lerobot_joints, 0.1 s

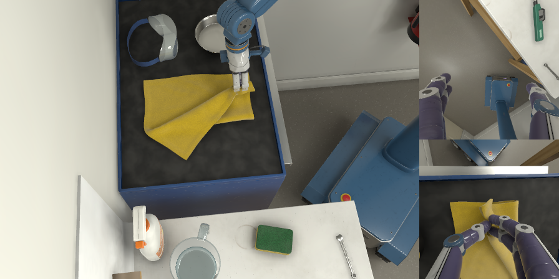R joints 157 76 79 -59 -68 -61, 457 -582 130, 6 19 -98, 70 69 18, 0, tips 0 -6 145, 12 7 146, -12 5 147. L joints 128 0 67 0 -60 90, 661 225 208, 0 0 -100, 0 -100 0, 126, tips 0 75 145, 12 -74 147, -12 -74 147. Torso joints 845. Camera 988 -267 1125, -31 -25 -92, -63 78 0
{"right_j1.pos": 156.9, "right_j2.pos": 75.9, "right_j3.pos": 78.9, "right_j4.pos": -59.2, "right_j5.pos": -68.0, "right_j6.pos": -60.8, "right_grip.pos": 0, "right_thumb_x.pos": 0.0, "right_thumb_y.pos": -5.6, "right_thumb_z.pos": 145.0, "right_index_x.pos": 11.5, "right_index_y.pos": 7.1, "right_index_z.pos": 146.3, "right_middle_x.pos": -11.5, "right_middle_y.pos": 5.3, "right_middle_z.pos": 146.8, "left_j1.pos": 128.1, "left_j2.pos": 0.0, "left_j3.pos": 67.2, "left_j4.pos": 0.0, "left_j5.pos": -59.8, "left_j6.pos": 90.1, "left_grip.pos": 100, "left_thumb_x.pos": 0.0, "left_thumb_y.pos": 75.1, "left_thumb_z.pos": 145.4, "left_index_x.pos": 11.5, "left_index_y.pos": -74.1, "left_index_z.pos": 146.5, "left_middle_x.pos": -11.5, "left_middle_y.pos": -74.1, "left_middle_z.pos": 146.5, "t1.pos": 845.0}

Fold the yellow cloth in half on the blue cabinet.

{"right_j1.pos": 156.5, "right_j2.pos": 77.9, "right_j3.pos": 77.2, "right_j4.pos": -60.0, "right_j5.pos": -69.3, "right_j6.pos": -62.7, "right_grip.pos": 0, "right_thumb_x.pos": 0.0, "right_thumb_y.pos": 21.1, "right_thumb_z.pos": 127.8, "right_index_x.pos": 11.5, "right_index_y.pos": -14.5, "right_index_z.pos": 134.9, "right_middle_x.pos": -11.5, "right_middle_y.pos": -16.8, "right_middle_z.pos": 134.4, "left_j1.pos": 128.0, "left_j2.pos": 0.0, "left_j3.pos": 67.1, "left_j4.pos": 0.0, "left_j5.pos": -59.8, "left_j6.pos": 90.0, "left_grip.pos": 100, "left_thumb_x.pos": 0.0, "left_thumb_y.pos": 75.1, "left_thumb_z.pos": 145.4, "left_index_x.pos": 11.5, "left_index_y.pos": -74.1, "left_index_z.pos": 146.5, "left_middle_x.pos": -11.5, "left_middle_y.pos": -74.1, "left_middle_z.pos": 146.5, "t1.pos": 845.0}
